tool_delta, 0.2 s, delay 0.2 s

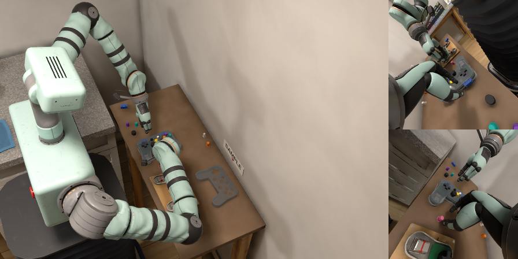R -88 1398 977, 0 100 -1, -18 1 98, 12, tips 13 22 104, 13 57 106, 5 37 62. L -154 1385 1111, 0 100 -1, -49 1 87, 12, tips 13 -22 105, 12 -56 105, 5 -37 62. Base. Camera 1452, 2 78 63, 100 -3 0

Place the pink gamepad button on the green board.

R502505508499500500501t500500501i500500500m500500500 L502577514499500506499t500500500i500500500m500501500 B500500500
